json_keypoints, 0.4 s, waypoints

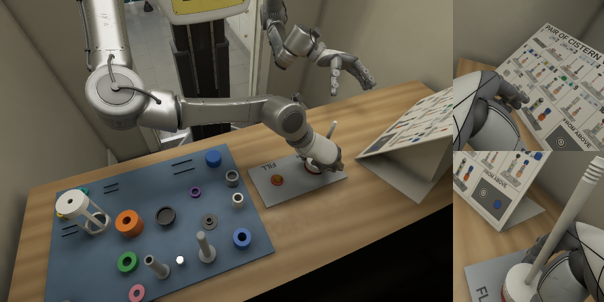R 555 164 42, -20 20 -96, 73 68 -1, 50, tips 13 17 134, 26 83 135, 8 84 135, -11 47 60. L 400 362 132, 89 -6 -46, -7 -100 0, 104, tips 9 10 133, 25 -112 135, 6 -113 135, -11 -113 131. Base. Camera 845 -191 600, -59 18 -79, 33 94 -3
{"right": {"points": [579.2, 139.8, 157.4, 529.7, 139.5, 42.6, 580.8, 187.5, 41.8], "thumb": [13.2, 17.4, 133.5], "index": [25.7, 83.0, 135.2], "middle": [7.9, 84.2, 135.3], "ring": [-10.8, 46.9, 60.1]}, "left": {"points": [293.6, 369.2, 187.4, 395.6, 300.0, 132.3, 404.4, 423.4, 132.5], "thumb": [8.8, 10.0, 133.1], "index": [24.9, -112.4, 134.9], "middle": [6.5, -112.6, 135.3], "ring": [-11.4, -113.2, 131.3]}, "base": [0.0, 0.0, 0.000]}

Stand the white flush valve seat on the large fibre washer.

{"right": {"points": [549.7, 130.4, 156.5, 526.2, 167.8, 41.4, 581.8, 159.8, 41.2], "thumb": [10.2, 35.9, 130.6], "index": [24.6, 71.8, 133.4], "middle": [6.1, 71.5, 132.1], "ring": [-10.8, 47.0, 60.2]}, "left": {"points": [292.8, 369.7, 187.5, 394.9, 300.5, 132.6, 403.5, 423.9, 132.5], "index": [24.9, -112.5, 134.8]}, "base": [0.2, 0.5, -0.001]}
